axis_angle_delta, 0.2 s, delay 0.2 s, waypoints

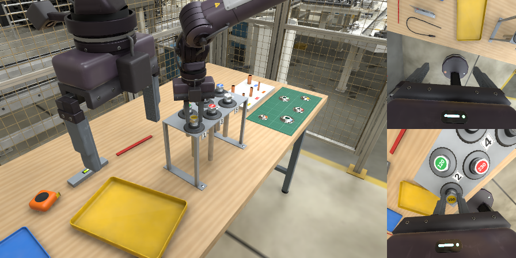R 628 -240 249, 0 0 -100, -82 -57 0, 26. L 531 117 457, 0 0 -100, 0 -100 0, 110. Camera 311 315 663, 41 -71 -58, -87 -49 -2

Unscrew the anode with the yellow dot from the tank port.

right position: -0.1 0.0 -0.1; rotation: 0.02 0.05 1.00 1.2; gripper: 4.6
left position: 0.0 -0.1 0.0; rotation: -0.29 -0.96 0.03 0.1
